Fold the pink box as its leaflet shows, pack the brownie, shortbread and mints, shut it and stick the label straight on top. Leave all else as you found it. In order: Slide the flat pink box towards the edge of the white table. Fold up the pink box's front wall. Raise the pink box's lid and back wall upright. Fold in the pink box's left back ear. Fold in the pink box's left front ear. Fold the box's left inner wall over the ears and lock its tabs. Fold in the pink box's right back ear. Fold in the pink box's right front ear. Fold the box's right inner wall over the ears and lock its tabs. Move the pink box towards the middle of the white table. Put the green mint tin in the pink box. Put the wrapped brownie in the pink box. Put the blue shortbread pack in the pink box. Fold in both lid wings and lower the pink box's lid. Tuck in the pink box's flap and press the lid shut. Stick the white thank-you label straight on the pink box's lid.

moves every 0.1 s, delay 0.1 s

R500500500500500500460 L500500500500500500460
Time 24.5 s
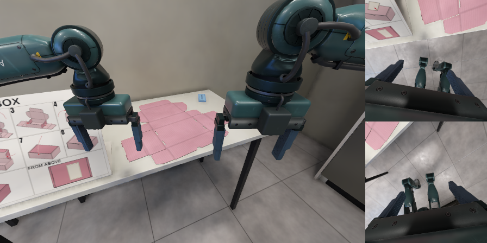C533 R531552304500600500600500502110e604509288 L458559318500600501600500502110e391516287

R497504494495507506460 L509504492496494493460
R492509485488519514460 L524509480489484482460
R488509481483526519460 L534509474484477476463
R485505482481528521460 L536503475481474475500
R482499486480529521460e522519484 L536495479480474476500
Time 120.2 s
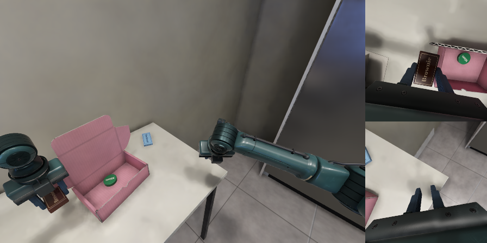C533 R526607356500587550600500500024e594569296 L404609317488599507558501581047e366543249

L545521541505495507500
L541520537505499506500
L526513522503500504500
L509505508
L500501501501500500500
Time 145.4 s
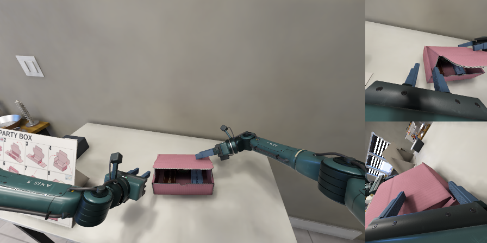C533 R515616367407537500525562574109e588567301 L463607339522557579596501472039e385541286

L497488488472494507500e514462508
L500489486471493508500e516472511
L505491482469492507500
L512493478468491505500
L517495476467490504500
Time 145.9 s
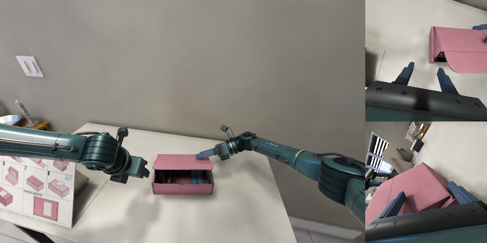C533 R515617367407537500525562574109e588567301 L462600332508591541598499482060e391523289

L520495475467489503500
R500501500 L526494477469490503500
L537494486473493502500
L548496496478496501500e552510527
L557497504481499501500e560513525
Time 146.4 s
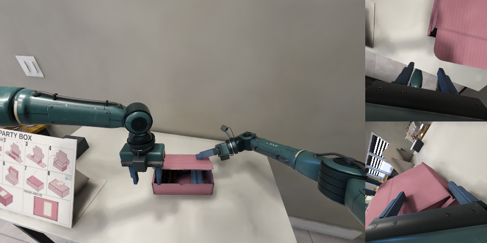C533 R515617367407537500525562574109e588567301 L475597321500599487600500499060e409522301

L562496507483500500500e566517521
L562496509484500500500e570521515
L552497508487499500500e560519507
L530499505493499499500
L509500503
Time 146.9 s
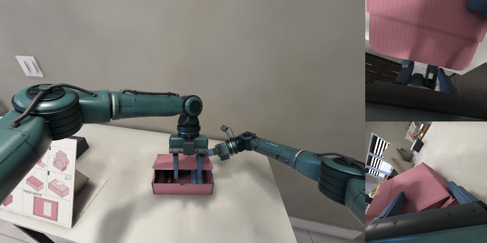C533 R515616367407537500525562574109e588567301 L506595324499590456600501500060e443531311

L500500502500500500500
hold
hold
hold
L499500500
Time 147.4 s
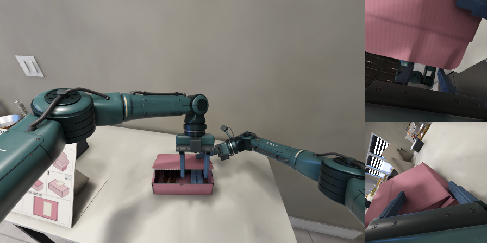C533 R515616367407537500525562574109e588567301 L508595325500589454600500500060e446532311

L499501500
L499507500
L498515499
L498520499
L498521500
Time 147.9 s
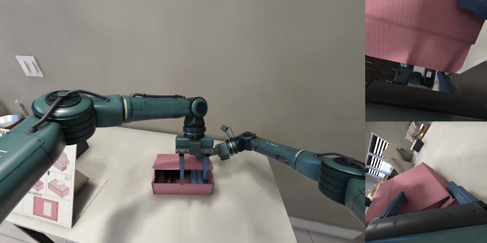C533 R515616367407537500525562574109e588567301 L508598325500589455600500500060e445534311

L499522503
L499524505
L500524506
L500524508502499500500e506510500
L500522514508498500500
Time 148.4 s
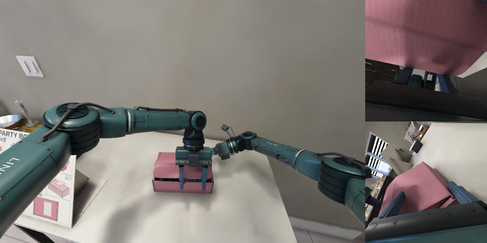C533 R516617369408538502526560576110e588567301 L508608323499588453600500498059e446540311

L500519518514498500500
L499514524518498500500
L499511527519498499500
L500508528519498499500
L500505526519498499500
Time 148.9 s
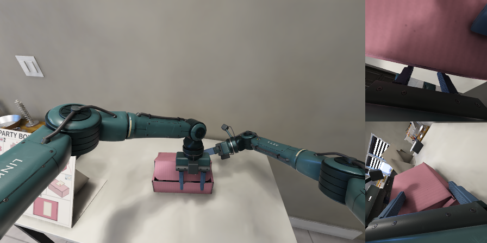C533 R516616368407537501526562574110e588567301 L507618331499597474600500498060e446540311

L500502518514499500500e501488500
L500500510507499500500
hold
L500499503
hold
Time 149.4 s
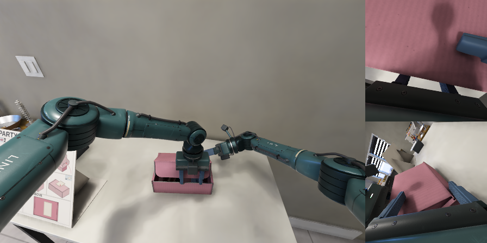C533 R515616368407537501525562574109e588567301 L508620337500600492600500499060e446537311

hold
L500500510503501500500
L500501516504502500500
L501500512503501499500
R499504497 L501499506502500499500
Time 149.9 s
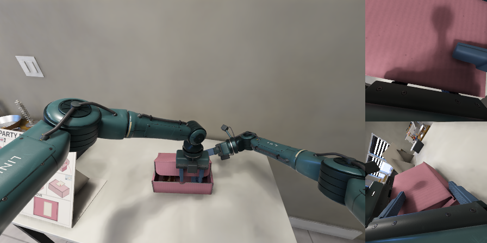C533 R515616368407537501525562574109e588567301 L507621341499600495600501497060e446537311

R499508498 L500498503503500499500
R499512498 L500498502504500500500
R499515498 L500498501504499500500
R499515498 L500498501504499500500
R499516498 L500498501506499500500
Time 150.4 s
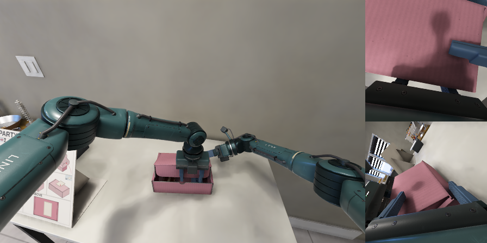C533 R515619368407536500525563574110e586569301 L508621341500600500600500497060e446537311

R499517498 L500499500507499499500
R499518497 L500499499507499499500
R499518497 L499498499507500499500
R500514497 L499498500
R500510497 L500499502502499500500
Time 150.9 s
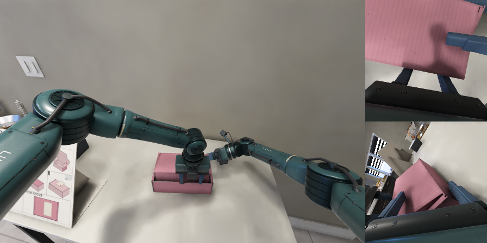C533 R515624368407536501524562575110e582572301 L508621339500599511600500496060e444533311

L500500503501499500500
L500499503
hold
hold
R499502500509495499500 L499496487504500500500e499485498
R498498501519491498500 L495493472506502500460
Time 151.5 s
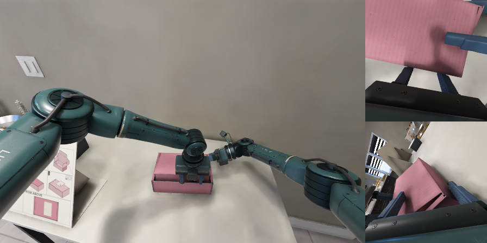C533 R515624368407536501524562575110e582572301 L508621339500599511600500497060e444532311

R497492503524490499500 L481488472504511498460
R496490503524490498500 L467483482500520497460
R490490500522491492500 L459481488498525497460
R484490497519491486500 L459481488498526497462e445485485
R482490494518491484500 L459481487498526497500
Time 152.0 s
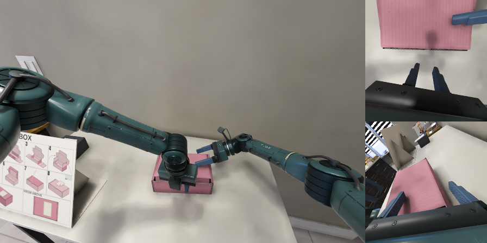C533 R513621369409542500512528595109e583569302 L496614327508599515596497472029e428522308

R480490493517492483500 L458481487497526498500
R477492487512495483500 L458481488497526498500
R474495481506497483500 L459481488498527497500
R481501484503499488500 L459482487498527497500e455501468
R490507492503500494500 L461483488498525497500e461501468
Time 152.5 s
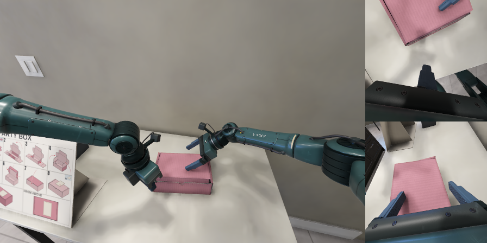C533 R501616363426567503504500600109e587554305 L474603321518598506572491431000e399519295

R496511497503500497500 L476489492498516499500e477502480
R496511498502500497500 L492496497499506500500
R495511498502500497500
R496510498503500497500 L500501501
R497507498
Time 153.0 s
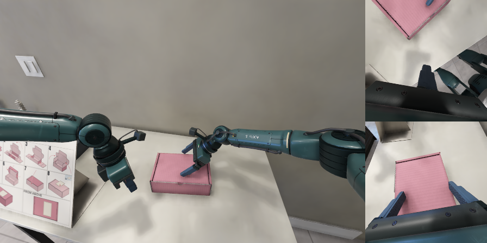C533 R498621360432573506504495600109e584552307 L463599317521598499553488416000e388520286

hold
hold
hold
R499506499
hold
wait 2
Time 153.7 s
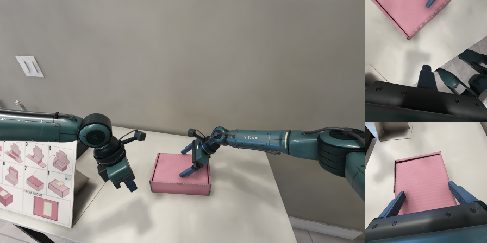C533 R497621360433574507504494600109e584552307 L463599317521598499553488416000e388520286

hold
L499501501
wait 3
R499489499501500499460 L493497494
R499474500503500499460 L487495487501501499500
R503473504514498501460 L483494483501501498500
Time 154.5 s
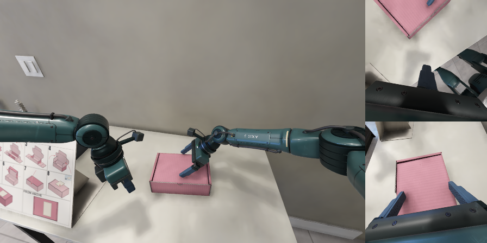C533 R497618359433574507503494600104e584550307 L461598315521598499553488416000e387520284

R508486506524495502460 L484494483501501498500
R512494508529494503460 L484494485500502498500
R511494508530494503460 L484495485500502498500
R510494506530494503460 L484495484
R510493506530494503466 L485495484501501499500
